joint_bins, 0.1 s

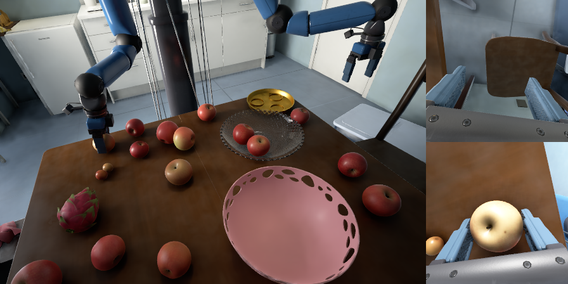R joints 24 -17 109 -9 -90 -108, 305 -354 32, -2 -17 -99, -99 10 0, 74. L joints 53 27 76 0 -103 -53, 393 624 137, 0 0 -100, 0 100 0, 94. Torso joints 719. Base. Camera 1023 -126 544, -74 18 -65, 29 95 -6

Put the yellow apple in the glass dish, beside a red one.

128 128 128 128 128 128 187 128 128 128 128 128 128 255 128 128 128 128
